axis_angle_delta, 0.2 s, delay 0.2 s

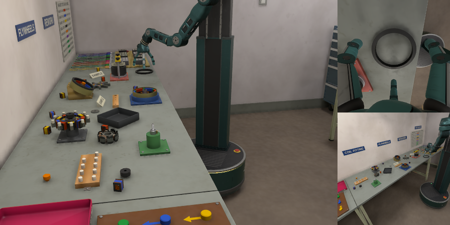R -86 -522 837, 0 0 -100, 8 100 1, 148, tips 0 -84 152, 73 42 152, -73 42 152. Base. Camera 2051 518 1321, -87 -35 -34, -36 93 -2

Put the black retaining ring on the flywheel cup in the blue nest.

position: 0.0 0.0 -2.8; rotation: -0.55 0.60 0.58 0.9; thumb: 0.0 0.0 0.0; index: 0.0 0.0 0.0; middle: 0.1 -0.1 0.1
base: 0.0 0.0 0.0
